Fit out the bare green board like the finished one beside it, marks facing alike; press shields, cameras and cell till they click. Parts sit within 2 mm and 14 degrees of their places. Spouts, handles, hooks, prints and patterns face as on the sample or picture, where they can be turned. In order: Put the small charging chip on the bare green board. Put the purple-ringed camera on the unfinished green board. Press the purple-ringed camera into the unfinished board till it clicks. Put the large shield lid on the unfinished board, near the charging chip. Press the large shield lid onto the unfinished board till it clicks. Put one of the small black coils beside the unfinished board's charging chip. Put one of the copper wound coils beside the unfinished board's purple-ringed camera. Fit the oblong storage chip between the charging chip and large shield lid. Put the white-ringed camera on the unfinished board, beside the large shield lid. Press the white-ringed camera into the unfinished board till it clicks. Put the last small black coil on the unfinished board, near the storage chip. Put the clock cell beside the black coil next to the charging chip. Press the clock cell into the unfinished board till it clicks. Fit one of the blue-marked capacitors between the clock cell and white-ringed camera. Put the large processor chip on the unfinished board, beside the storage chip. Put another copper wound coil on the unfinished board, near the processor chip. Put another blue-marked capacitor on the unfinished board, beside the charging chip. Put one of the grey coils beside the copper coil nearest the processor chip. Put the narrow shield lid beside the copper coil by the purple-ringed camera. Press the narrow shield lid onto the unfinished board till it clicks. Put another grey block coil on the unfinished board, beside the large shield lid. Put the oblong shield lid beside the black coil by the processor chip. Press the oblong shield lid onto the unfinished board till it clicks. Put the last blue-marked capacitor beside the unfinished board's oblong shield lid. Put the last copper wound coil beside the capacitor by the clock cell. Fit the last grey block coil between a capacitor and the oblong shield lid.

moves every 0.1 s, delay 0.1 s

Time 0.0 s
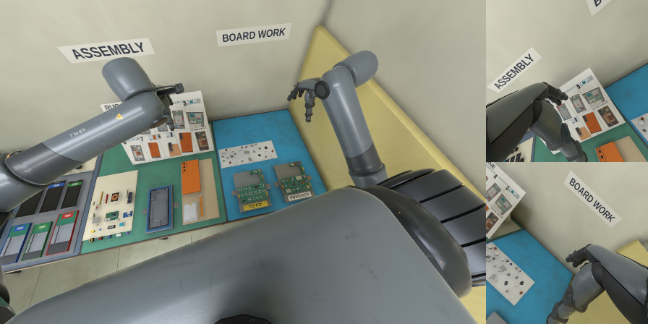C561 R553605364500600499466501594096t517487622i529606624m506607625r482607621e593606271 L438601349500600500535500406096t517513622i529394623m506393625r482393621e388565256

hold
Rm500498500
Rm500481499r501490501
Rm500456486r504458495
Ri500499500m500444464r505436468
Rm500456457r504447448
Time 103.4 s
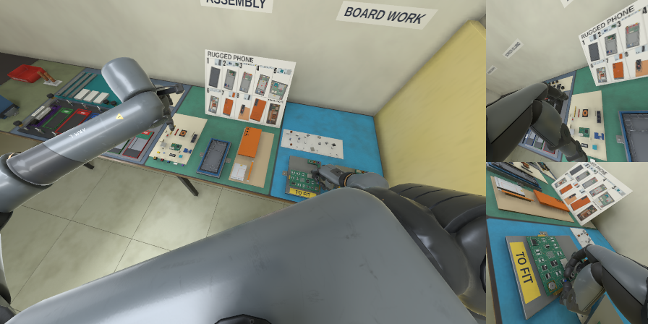C561 R582662312500600499465501594001t517533608i525558609m506544566r487541559e612569215 L437601349500600500535500406096t517513622i529394623m506393625r482393621e388565256

Rm500500506r500499506
Rm500500504
Rr500500504
Rm500500502
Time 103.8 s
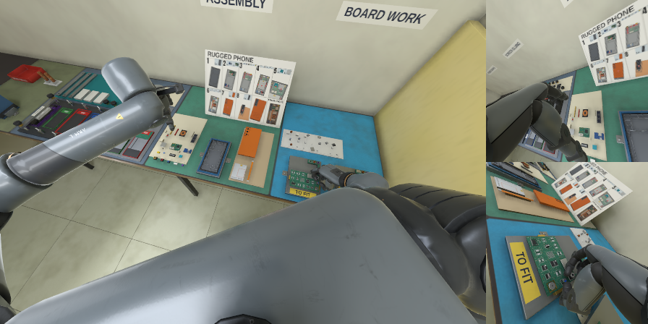C561 R582662312500600499465501594002t517533608i525560609m506543573r487540565e612569215 L437601349500600500535500406096t517513622i529394623m506393625r482393621e388565256

Rr500500501
hold
R500498500500501500500
R500496500501501499500
R500494499
R501492500t500498500i500502500
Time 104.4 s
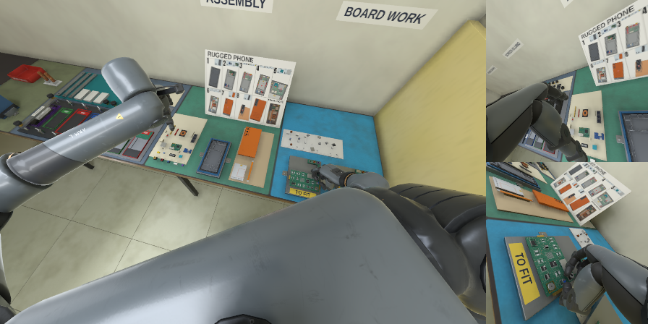C561 R582662312500600500465501594002t517533608i525560609m506543575r487540567e612570214 L437601349500600500535500406096t517513622i529394623m506393625r482393621e388565256

R504492506500501500500
R508493514500502500500
R515497524500503500500
R522499533500504500500
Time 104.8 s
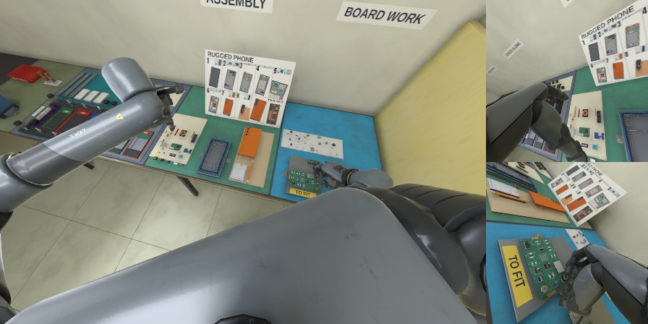C561 R584658315501600500467500594005t517531608i525562609m506543575r487540567e613568215 L437601349500600500535500406096t517513622i529394623m506393625r482393621e388565256

R526500540500506501500
R528500544500507501500
R528500545500506500500
R529501544500506499500
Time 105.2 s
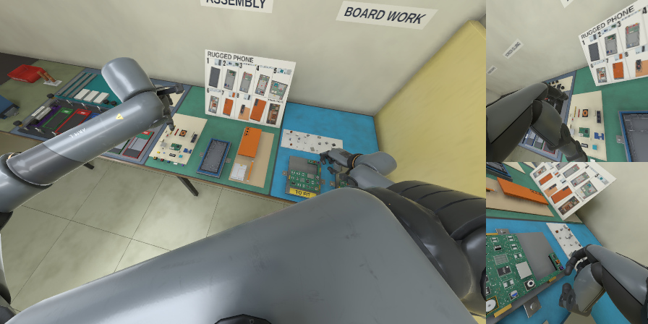C561 R595658332500600500475500597005t517531608i525562609m506543575r487540567e618571229 L437601349500600500535500406096t517513622i529394623m506393625r482393621e388565256

R529501544500507499500
R528501544500507500500
R526503541500506500500
R523506536500505500500
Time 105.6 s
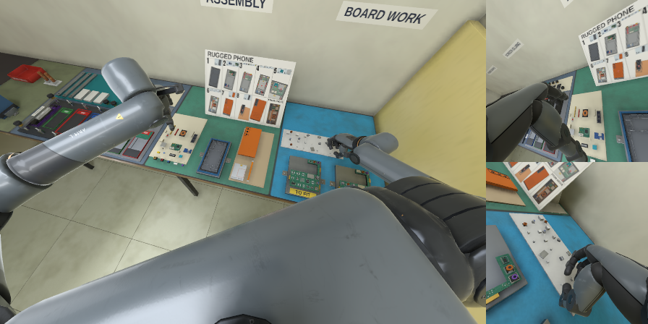C561 R608658352500600499485501599005t517531608i525562609m506543575r487540567e621574246 L437601349500600500535500406096t517513622i529394623m506393625r482393621e388565256

R517507526501503500500
R511506516501502499500
R505503507
hold
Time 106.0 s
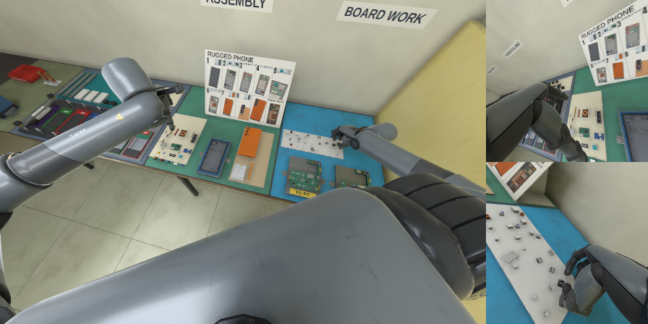C561 R616661364500600499490501600005t517531608i525562609m506543575r487540567e620576257 L437601349500600500535500406096t517513622i529394623m506393625r482393621e388565256

hold
hold
R500504500500500501500
R500508500500499501500
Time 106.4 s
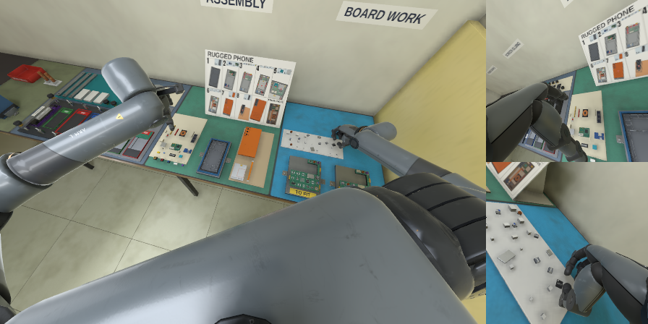C561 R616661365501600500491500600005t517531608i525562609m506543575r487540567e620577258 L437601349500600500535500406096t517513622i529394623m506393625r482393621e388565256

R500510499
R499510500
R499509500
R500506500
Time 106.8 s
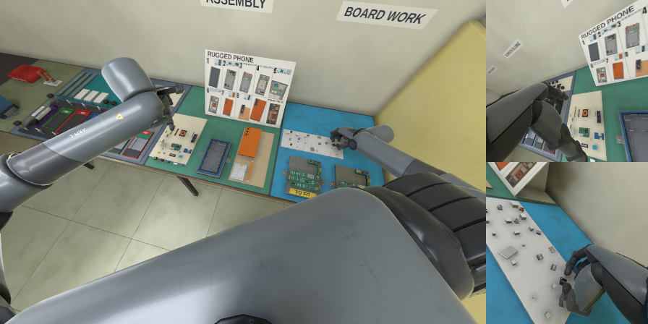C561 R616665365500600500490500599005t517531608i525562609m506543575r487540567e619578259 L437601349500600500535500406096t517513622i529394623m506393625r482393621e388565256

R500504500
Rt501504500i500497500
R500502499500500501500t500506500i499495500
hold
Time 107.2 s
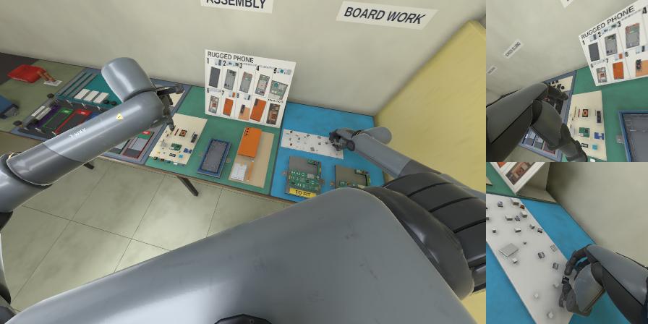C561 R616667365500600500490500599005t517531607i525561609m506543575r487540567e618580260 L437601349500600500535500406096t517513622i529394623m506393625r482393621e388566256

Ri500495500
Rt500500499i500498499
Rt501503498i500496497m500500497r500500497
hold
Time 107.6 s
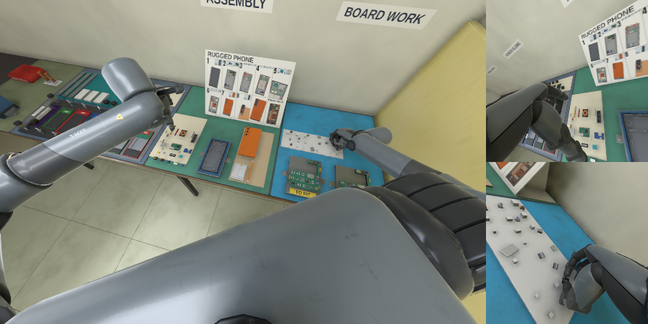C561 R616666365499600500490500599001t517533608i525558610m506543575r487540567e619579260 L437601349500600500535500406096t517513622i529394623m506393625r482393621e388566257

R501499500t501505498i500495498m500500497r500500497
R500496500m500500497r500500497
R500492500m500500497r500500497
R499488499
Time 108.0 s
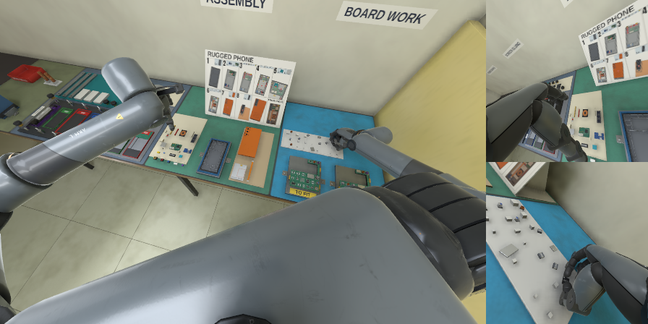C561 R616666365499600500490500599001t517533607i525558609m506543571r487540563e619579259 L437601349500600500535500406096t517513622i529394623m506393625r482393621e388565256

R494485494500501500500m500500497r500500497
R488484487500503500500
R478487477500507500500m500500497r500501497
R469491469500510499500
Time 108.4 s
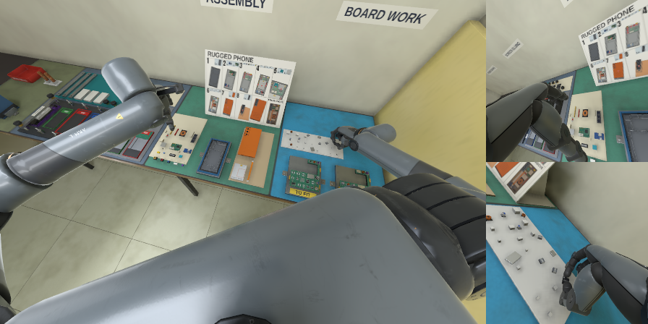C561 R613660362499600500492500600001t517533608i525558609m506544568r487540560e620577254 L437601349500600500535500406096t517513622i529394623m506393625r482393621e388565256

R463496462500512499500m500501498
R459498459500512500500m500501498r500501499
R457499457500513500500
R457500458500513500500e466520458
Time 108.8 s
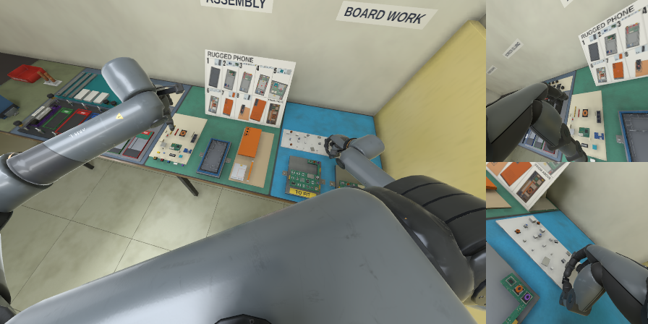C561 R597658346499600500508500600002t517533608i525558609m506544565r487541558e612587235 L437601349500600500535500406096t517513622i529394623m506393625r482393621e388565256

R457501458499513500500e464516461
R457501458499513500500e461513463
R460502461499512500500
R465503466499510500500
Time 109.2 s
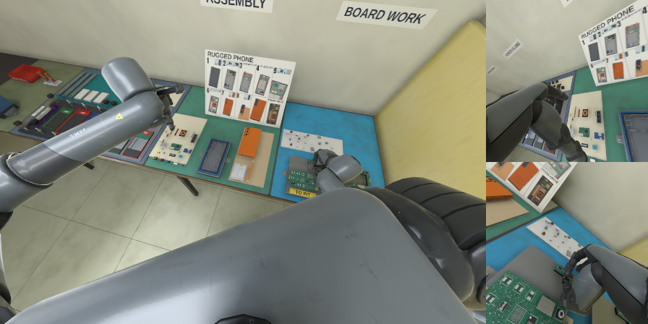C561 R578658327499600500528500596002t517533608i525558610m506545564r487542557e595594216 L437601349500600500535500406096t517513622i529394623m506393625r482393621e388565256

R474504475500508500500
R484505485500505500500
R492504493
hold
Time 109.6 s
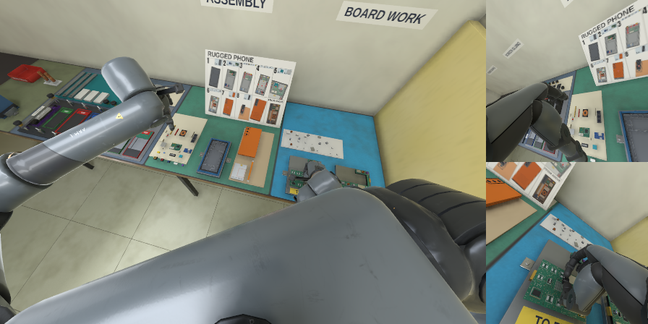C561 R567659316500600501540500592002t517533608i525558610m506545564r487542557e582596207 L438601349500600500535500406096t517513622i529394623m506393625r482393621e388565257

hold
hold
R500502500500501501500
R500504500
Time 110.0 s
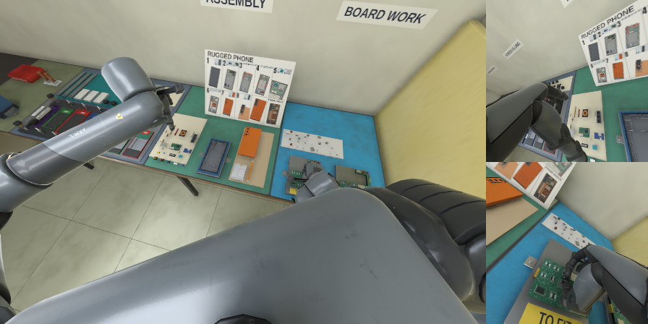C561 R566660315499600500540500592002t517533608i525558610m506545564r487542557e582596206 L437601349500600500535500406096t517513622i529394623m506393625r482393621e388565256

R500506500500501500500
R500506500
R500505500
R500504500
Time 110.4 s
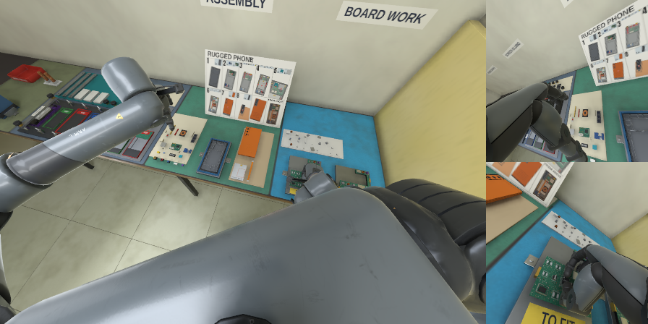C561 R566662315499600500541500591002t517533608i525558610m506545564r487542557e581597207 L437601349500600500535500406096t517513622i529394623m506393625r482393621e388565256

R500503500
R500502499t501504499i500496498
Rt500501499i500499499
Rt500499500i500501500
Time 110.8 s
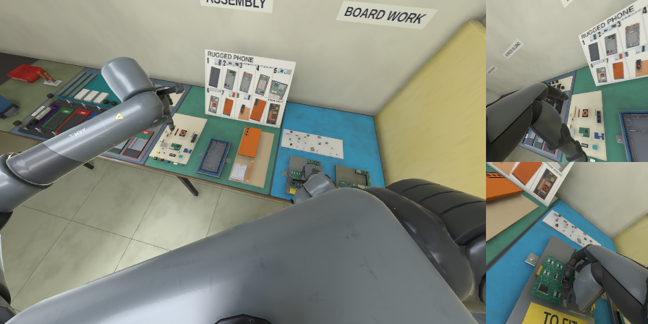C561 R566663315499600500541500591002t517533608i525558609m506545564r487542557e580597207 L437601349500600500535500406096t517513622i529394623m506393625r482393621e388565256

R500501500t500498500i500502500
Rt500497500i500503500
Rt500497500
Rt500497500i500503500
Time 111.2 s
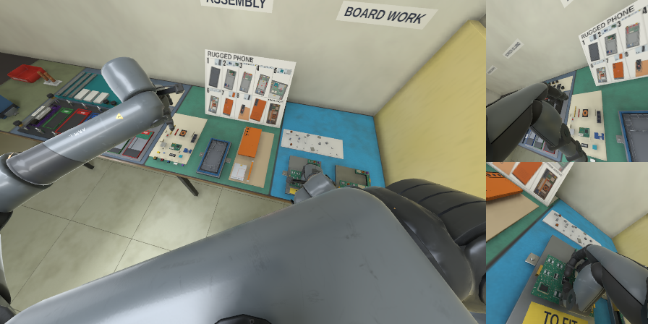C561 R566663315499600500541500591004t517532607i525559609m506545564r487542557e580597207 L437601349500600500535500406096t517513622i529394623m506393625r482393621e388565256

Ri500502501
Ri500502501
hold
Ri500502501
Rt500501500
hold
Ri500502501
R500499500500501499500
R500496500
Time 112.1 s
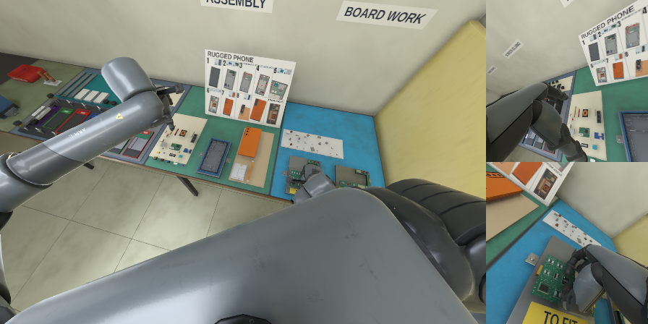C561 R566663315499600500541500591007t517530607i525562609m506545564r487542557e580597207 L437601349500600500535500406096t517513622i529394623m506393625r482393621e388565256

R500493500i500500501
R500492501t500502500i500497499m500499511r500498510
R500491508500499499500i500497498m500499510r500498509
R500490518500498499500t501504499i500495497m500500506r500499505e510508517
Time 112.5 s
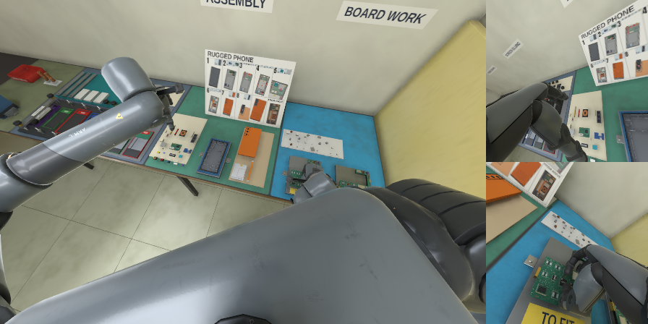C561 R566661315500600500542500591007t517530607i525562610m506544566r487541559e580597206 L437601349500600500535500406096t517513622i529394623m506393625r482393621e388565256

R500494532500496500500t500499500i500499499m500501503r500500503
R500498544499494501500t500501500i500498500m500501500r500501500
R499500553499493501500t500502499i500497499m500500497r500500498
R499500557500493500500t500501501i500501501m500500501r500500501
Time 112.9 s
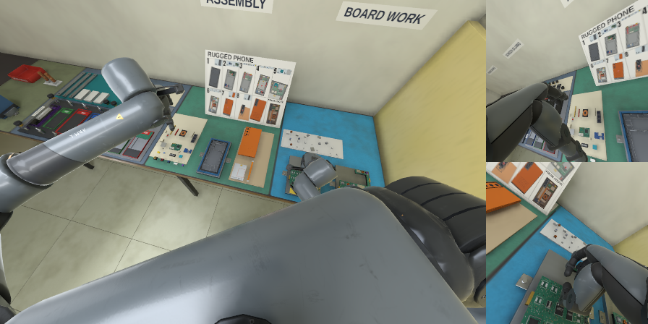C561 R566658328500600500536500593003t517532607i525559608m506544574r487540566e585603219 L437601349500600500535500406096t517513622i529394623m506393625r482393621e388566256

R499500560501493500500
R499500559501492500500t500499501
R499500560500492500500e507505558
R499501559500492500500
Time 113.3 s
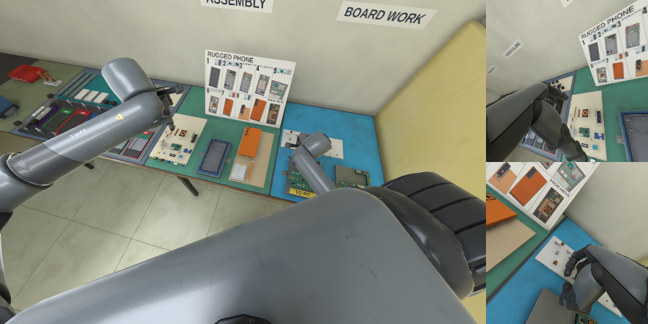C561 R565658354501600500526500597003t517533608i525560609m506544575r487540567e587611244 L437601349500600500535500406096t517513622i529394623m506393625r482393621e388566256

R500503555501493500500
R499505548501494501500
R499506534501495501500
R499506521501497500500
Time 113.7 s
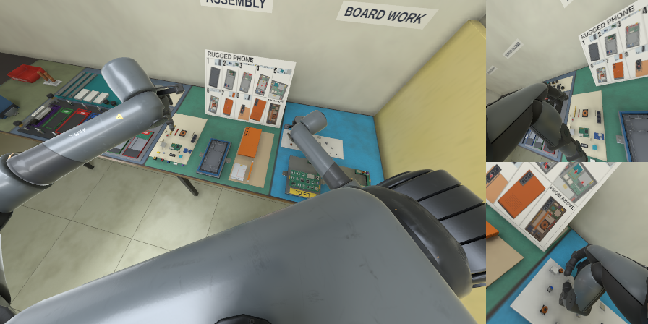C561 R565659378500600499516501599003t517533608i525560609m506544575r487540567e587610266 L437601349500600500535500406096t517513622i529394623m506393625r482393621e388565256

R499504509
R500501502
hold
hold
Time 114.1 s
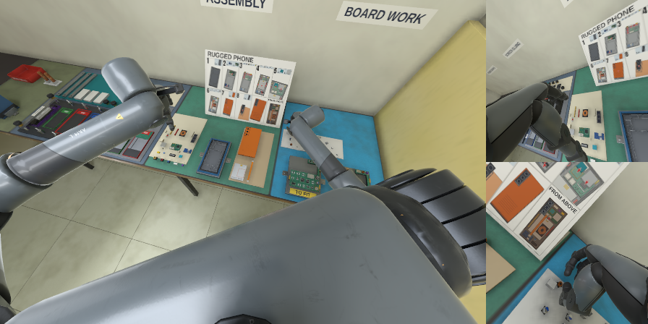C561 R565660385500600500513500599003t517533608i525560609m506544575r487540567e586610272 L437601349500600500535500406096t517513622i529394623m506393625r482393621e388565256

R500503500500498500500
R499506500499497500500
R500508500
R500508500500499500500
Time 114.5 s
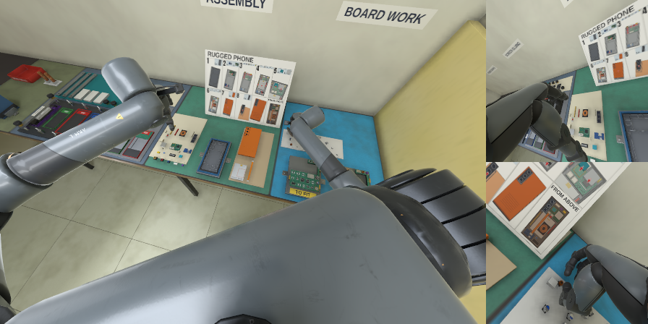C561 R565662384500600499511501599003t517533608i525560609m506544575r487540567e586609272 L437601349500600500535500406096t517513622i529394623m506393625r482393621e388565256

R500507499
R500505499
R500504500
R500503500
